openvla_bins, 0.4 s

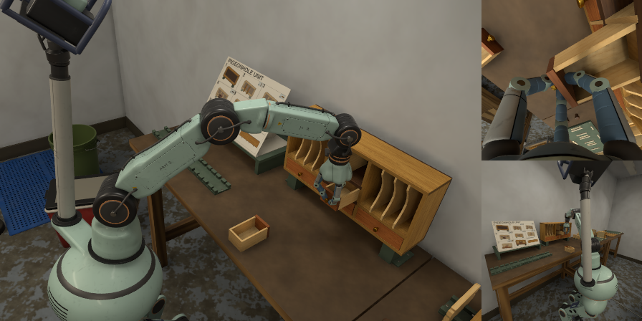R 282 118 1198, -3 80 60, 91 26 -32, 11, tips 0 -14 145, 12 6 146, -12 6 145. Base. Camera 943, 6 -82 -57

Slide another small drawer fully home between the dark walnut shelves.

140 124 135 128 128 128 1 128 115 135 146 138 140 111 137 139 128 128 128
